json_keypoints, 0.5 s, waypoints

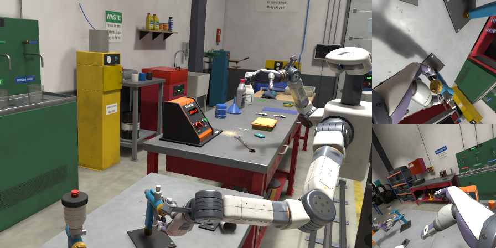R 451 -77 470, -1 90 -43, 94 16 31, 96, tips 15 -12 123, 21 106 124, 4 106 125, -13 107 122, -28 104 102. L 441 697 151, 85 -53 0, -10 -15 98, 44, tips 15 -17 124, 24 -76 125, 6 -76 125, -10 -40 66, -21 -39 60. Base. Camera -91 1501 654, 49 -84 -24, -86 -52 5
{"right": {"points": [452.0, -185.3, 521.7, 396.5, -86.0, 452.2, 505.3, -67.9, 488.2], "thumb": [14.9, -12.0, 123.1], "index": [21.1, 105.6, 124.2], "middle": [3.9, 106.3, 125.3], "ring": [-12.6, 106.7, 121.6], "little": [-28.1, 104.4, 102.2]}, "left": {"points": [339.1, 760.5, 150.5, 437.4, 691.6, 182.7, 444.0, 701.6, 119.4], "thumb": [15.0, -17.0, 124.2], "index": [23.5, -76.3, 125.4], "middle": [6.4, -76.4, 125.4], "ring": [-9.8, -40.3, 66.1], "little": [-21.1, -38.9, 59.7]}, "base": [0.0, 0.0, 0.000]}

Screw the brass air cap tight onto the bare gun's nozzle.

{"right": {"points": [452.3, -185.4, 521.6, 396.8, -86.1, 452.2, 505.6, -67.9, 488.1]}, "left": {"points": [337.7, 761.0, 153.3, 441.4, 700.5, 169.9, 437.8, 694.7, 136.7], "thumb": [16.1, -36.8, 121.3], "index": [23.1, -61.9, 123.9], "middle": [6.4, -62.5, 122.9], "ring": [-10.2, -40.3, 63.3], "little": [-21.3, -39.3, 57.3]}}
